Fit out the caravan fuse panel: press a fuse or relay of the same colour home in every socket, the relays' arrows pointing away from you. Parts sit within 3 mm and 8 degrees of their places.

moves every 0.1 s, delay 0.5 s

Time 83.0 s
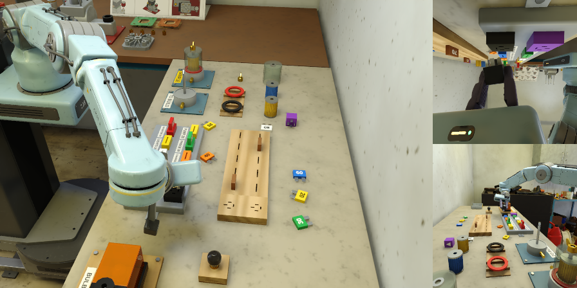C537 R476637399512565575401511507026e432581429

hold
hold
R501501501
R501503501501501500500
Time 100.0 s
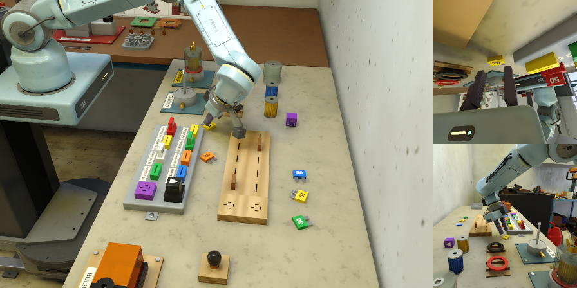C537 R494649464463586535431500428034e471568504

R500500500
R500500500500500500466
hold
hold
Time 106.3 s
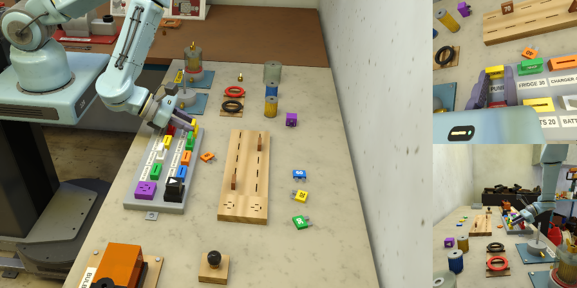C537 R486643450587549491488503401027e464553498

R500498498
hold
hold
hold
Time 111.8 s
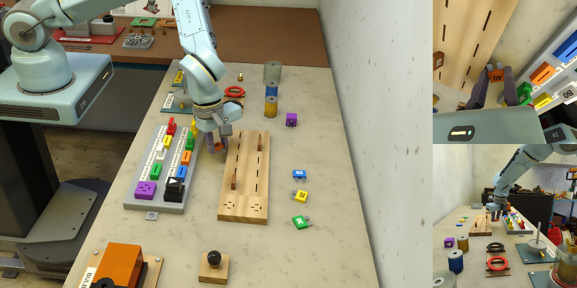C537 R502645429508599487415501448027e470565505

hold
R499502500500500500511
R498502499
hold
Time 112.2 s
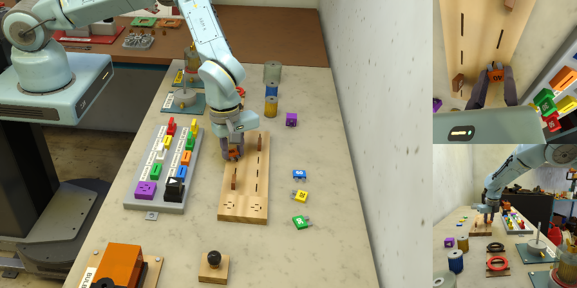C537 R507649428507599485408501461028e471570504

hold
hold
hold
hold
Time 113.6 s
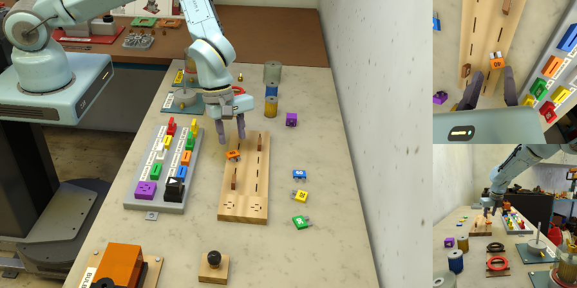C537 R505638431516593466408501461039e469564519

R499504503495500498500
hold
hold
hold
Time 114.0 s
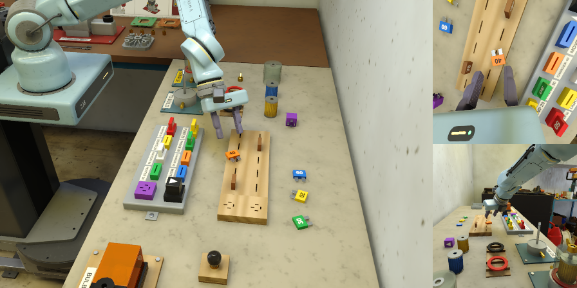C537 R504639434524581446408501460039e468568533

hold
R504511493
R507521486500499500500e509520486
R507523484
R504518489
R502509495
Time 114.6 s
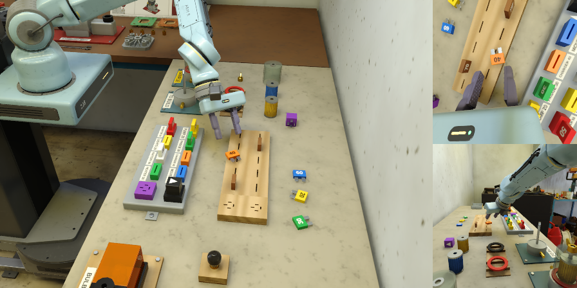C537 R503640435525578443408501460039e468570536

R501503499
hold
hold
hold
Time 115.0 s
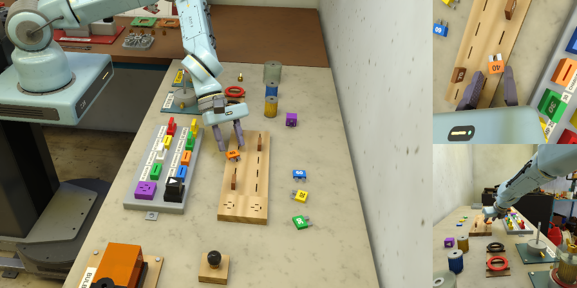C537 R506648430526578443409501460039e472577530

R501501499500500500462
hold
hold
hold
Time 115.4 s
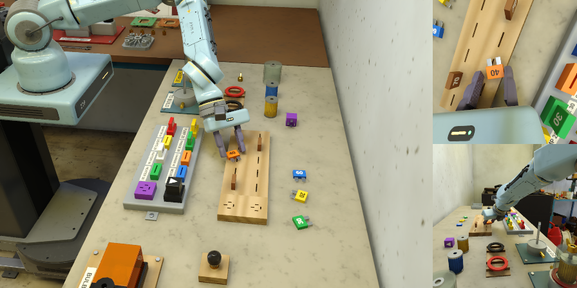C537 R506649429526578443409501459038e472578530

hold
hold
R499501500
hold
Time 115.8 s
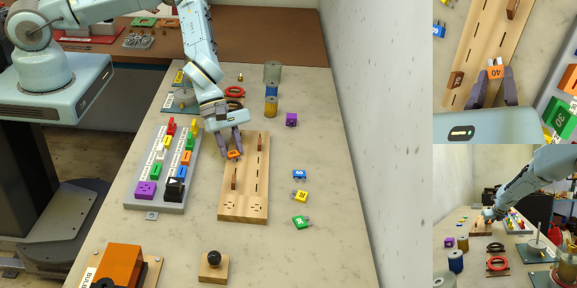C537 R507649429527578443409502459028e472578530

hold
hold
R498492500502503498500
R496483500504506494500
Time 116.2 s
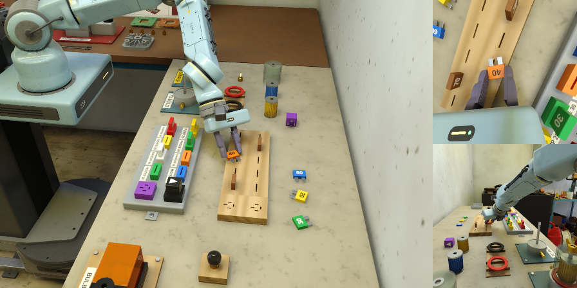C537 R506649429527578443409502460027e472578529

R493478500506508489500
R492481501508510487500
R493483500509511487500
R493485500509511488500
R493487500509511488500e492478492
R493490501509511487500
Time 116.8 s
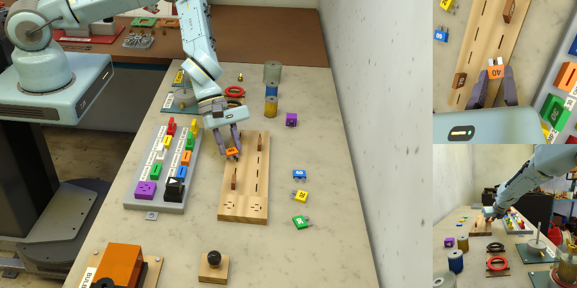C537 R505644429528578445407509465027e470570528

R493493501509511487500
R493494500510511488500
R493496501510511488500
R493498501510511488500
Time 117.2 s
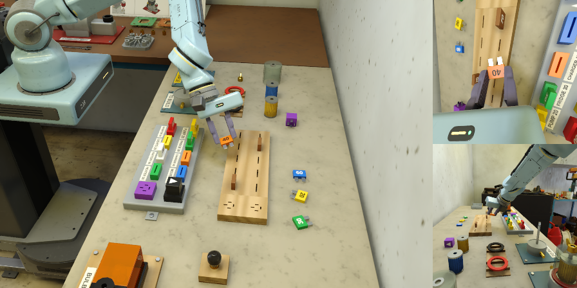C537 R502637429534579450406530484027e467559524

R494500501511510489500
R494500500511511489500
R494500501511511489500e494490488
R494500501511511489500
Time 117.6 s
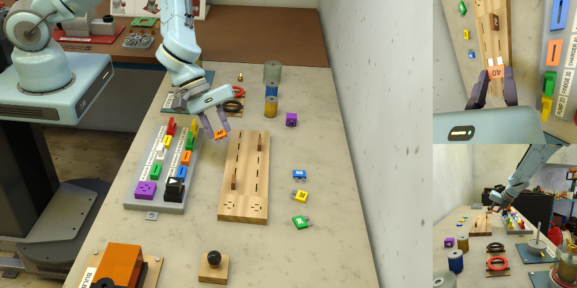C537 R499634429541579455412548505027e463550519

R494501500512510490500
R493500500512510490500
R494500501512510490500
R495500501512511490500
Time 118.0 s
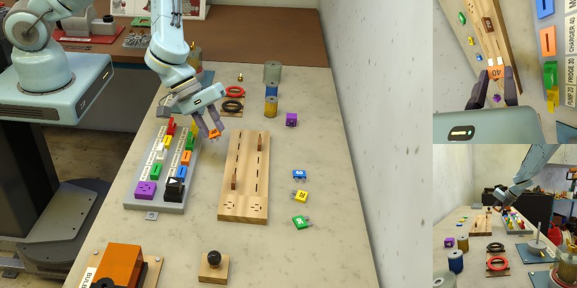C537 R496633430548579461424559528027e460545513

R494500501513511490500
R494499501513510491500
R494499500513510491500
R494500500513510491500
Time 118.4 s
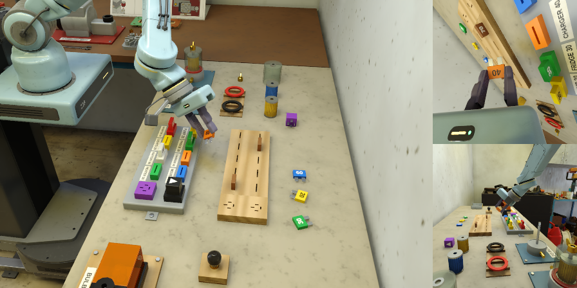C537 R494633430554577467440563549027e456539506

R494500500513510491500e491494484
R494500500514510491500e491495484
R495501501514510492500e491495482
R494502500514510492500e491495481
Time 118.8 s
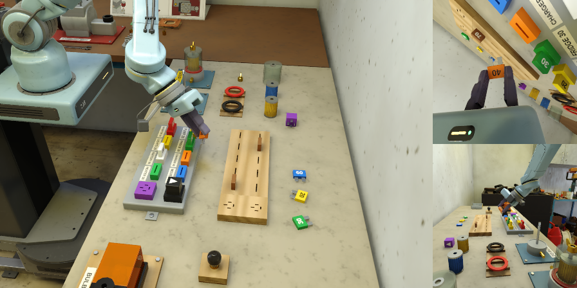C537 R491633430560576473458558570027e452535498

R494503500515510492500e491497480
R494504500515509493500
R494504499515509493500
R494505499515509492500
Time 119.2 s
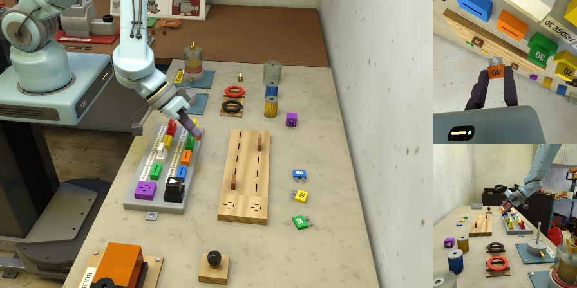C537 R489633430565572479477546586027e448532490

R494506499515509493500
R494506499514508494500
R495505499511507495500
R496504499509506496500
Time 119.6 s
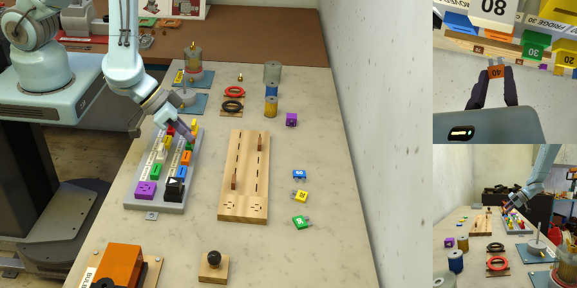C537 R486634430570569484495527596027e444531482

hold
hold
hold
R500500500500500500500
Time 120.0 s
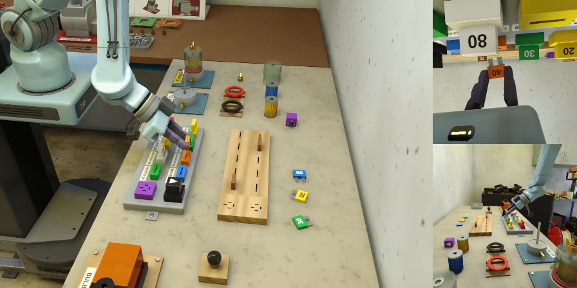C537 R484637430575565490509505599027e441532473

hold
hold
R501503500
R501505500
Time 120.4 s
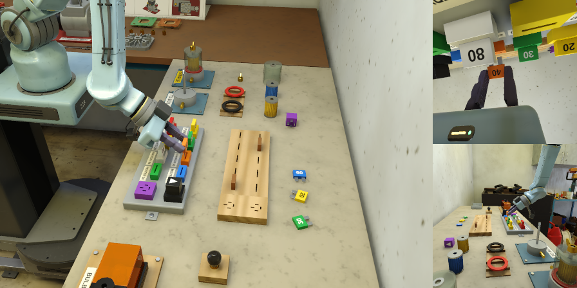C537 R483637430576564491513499599027e440532471

R501508500500500499500
R500509500
R500506500
R500504500
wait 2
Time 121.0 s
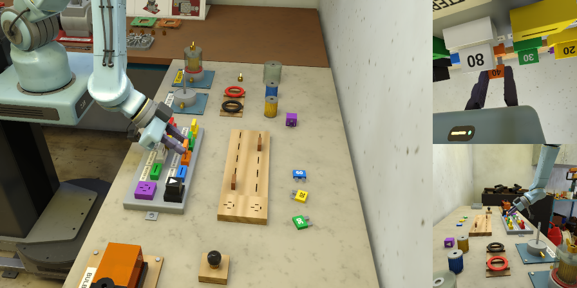C537 R484639430577564491513499599027e441534470

R501509500e507507501
R502514500
R502516500
R503517500
R503517500
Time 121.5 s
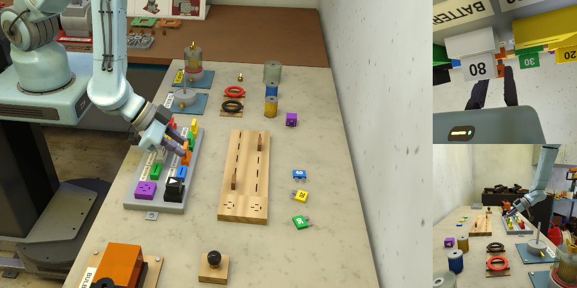C537 R484640430578562490513499599027e441535470

R503513501
R502506501
R501500501
R500499501
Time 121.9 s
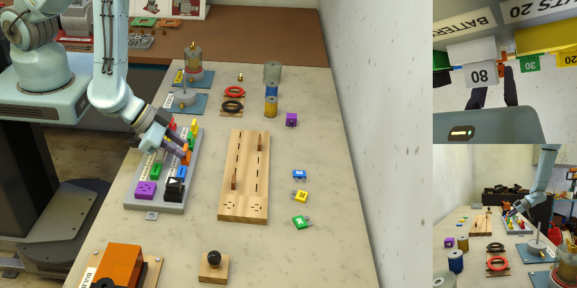C537 R484642430578561489513500599028e443537469

R500498501
hold
hold
R500498502500500500511
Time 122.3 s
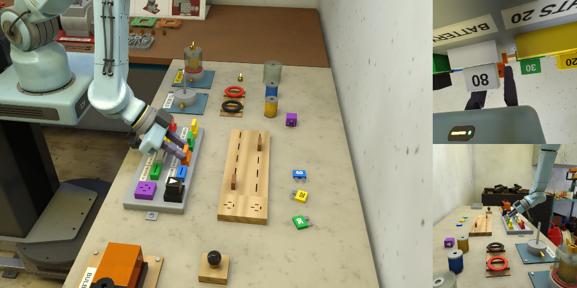C537 R484642430577563490513500599027e443537470

hold
R500499502
hold
hold
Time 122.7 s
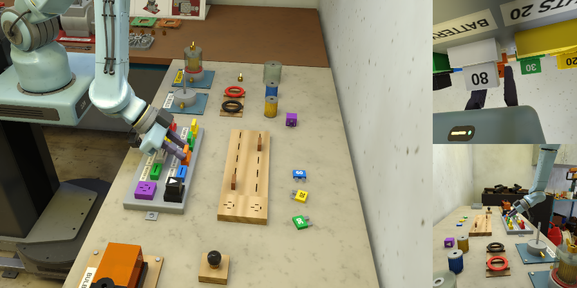C537 R484642430577563490513499599027e443536470

hold
hold
hold
R503488503499498501500
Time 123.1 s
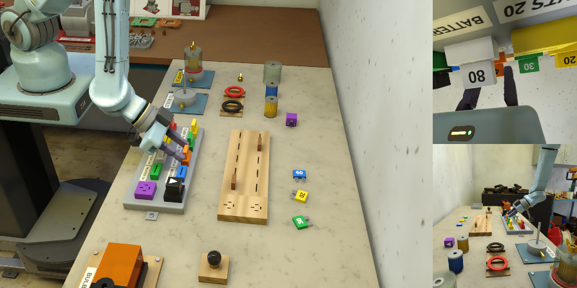C537 R484642430577563490513499599039e443536470

R507477506497497503500
R514480511493495506500
R521489515490491510500
R524495516489490511500e511496534
R524496516489489511500e512499533
R524497516489489512500e510500529
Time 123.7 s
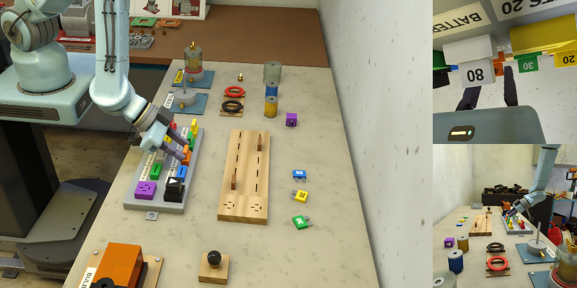C537 R485638431576564491512501599039e441532474

R523498515489489511500
R523498515490488511500
R523500515491488511500
R523500515491488511500
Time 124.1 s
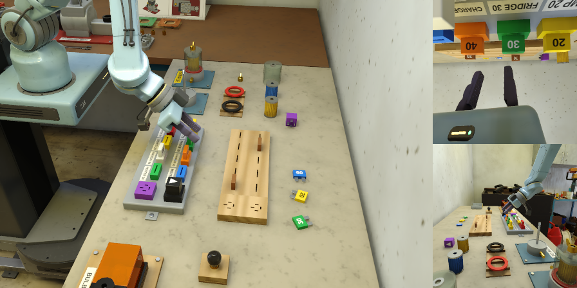C537 R493634437568573490498516599039e444530488

R523500516491487511500
R523500515492487511500
R523500515492487512500
R523501516493487512500
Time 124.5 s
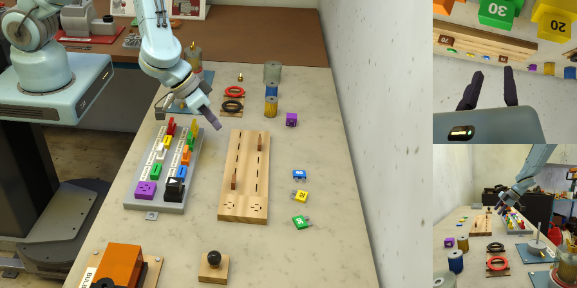C537 R503633444557581489476529593039e447530497

R523500516493486512500
R523500515494486511500
R523500515495486511500
R523501515495486512500
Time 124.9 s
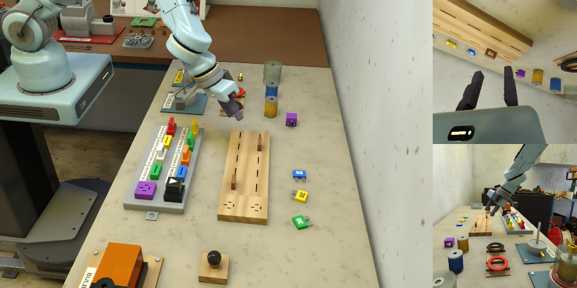C537 R513633451545588488454535582039e453535506

R523502515495486512500
R523503515496485511500
R523505515497485511500
R523506514498485511500
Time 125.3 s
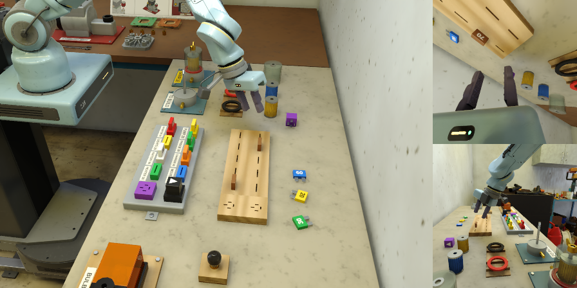C537 R522633458532594487432533566039e459544515

R524507515498485512500
R524507514498486511500
R523509514499486511500
R519509512500488510500
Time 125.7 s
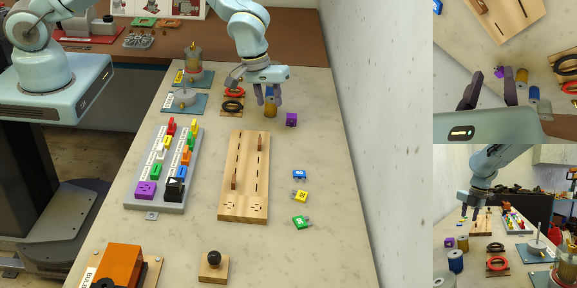C537 R532634465518597485415523547039e465554518

R514507509500491507500
R509503505500495504500
R503501502
hold
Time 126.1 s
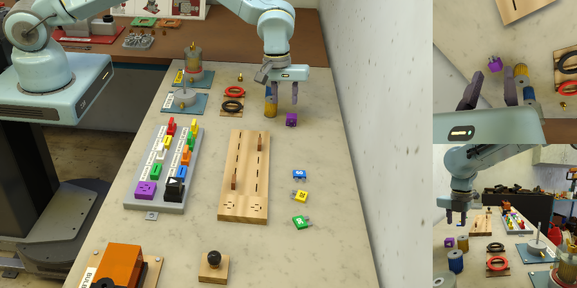C537 R542637471504599484404508526039e471568514

hold
hold
hold
R500511498
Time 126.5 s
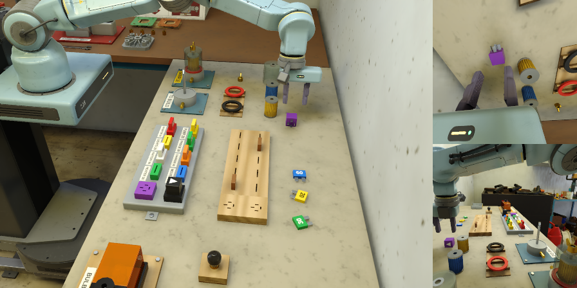C537 R548639474497599484401499515039e473576509

R499523497500499499500
R499527496
R499524497
R499520497
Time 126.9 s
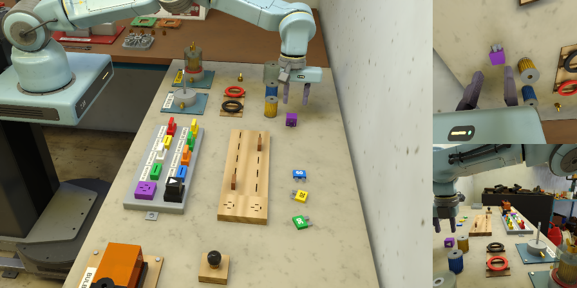C537 R547639474497599484401499515039e473576509

R500516498
R500508499
hold
hold
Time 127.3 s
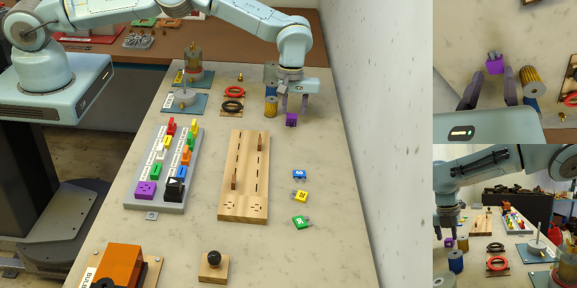C537 R547648473498599484401500514039e474579509

hold
R500500500500500500461
hold
hold
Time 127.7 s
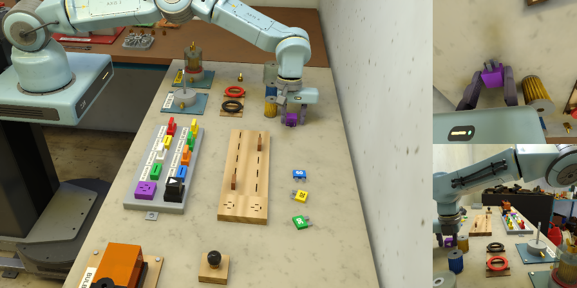C537 R547654472498599484401500514039e475583509

hold
hold
hold
hold
hold
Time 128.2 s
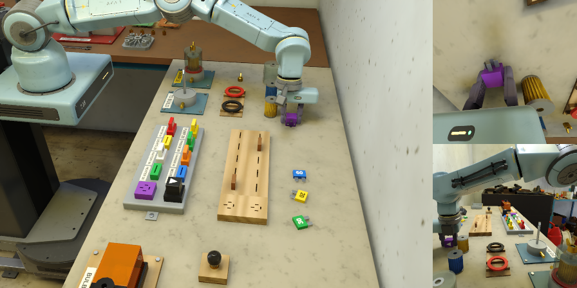C537 R547654472498599484401500514028e475583509

R496486496500498500500
R490474491500496500500
R481470482500492500500
R472477474500489501500
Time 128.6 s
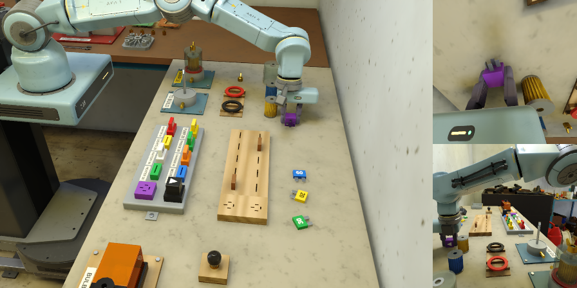C537 R547654472498599484401500514027e475583509

R466486469500486501500
R464497468500485500500
R467508470500487500500
R472514475500489500500
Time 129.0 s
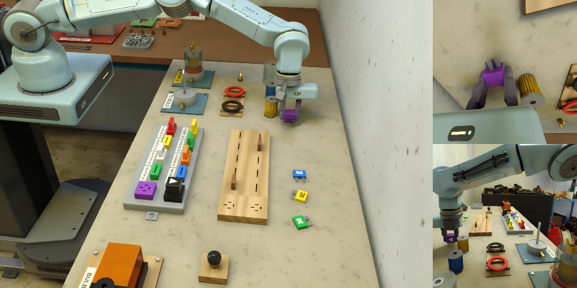C537 R544647470499599484400500510027e473574510

R484516485500492501500
R493514493e500502493
R498509498500499500500
hold
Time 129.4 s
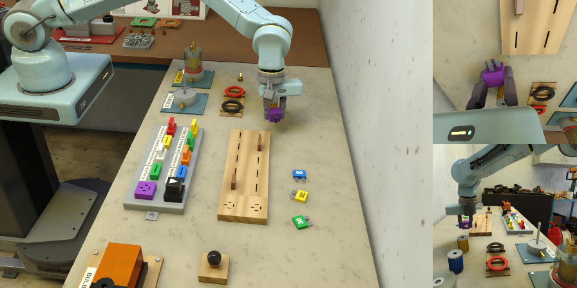C537 R532642458501599484400500492027e469563510

hold
R500501500
R500501500500500500511
R499501500
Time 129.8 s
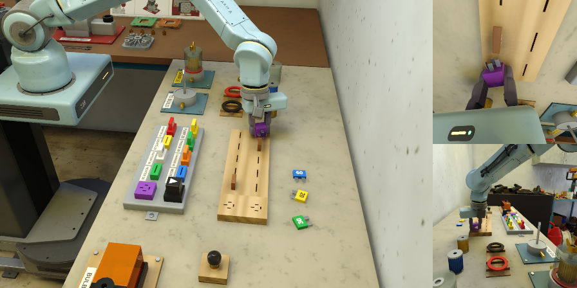C537 R524649451503599485402500480027e468561506

R498501500
R498500500
hold
hold
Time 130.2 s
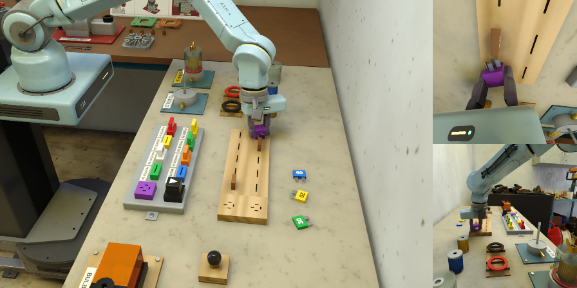C537 R524649450503599485402500480027e468561506

hold
hold
hold
R499485501497500500500
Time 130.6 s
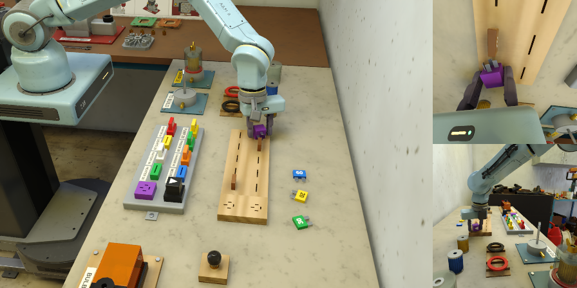C537 R523649450503599485402500480038e468560506

R498470502494500499500
R498465505489500498500
R498473506485500497500
R499485508483500497500
R499493508482500497500
R499501507482500497500
R499505507482500497500
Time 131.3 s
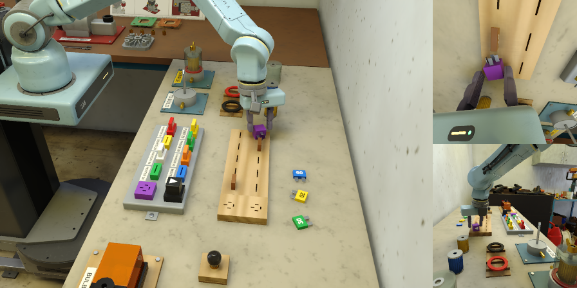C537 R522641451505598479402500480038e466555513

R499506506485500497500
R500506505489500498500
R500504502494500499500
hold
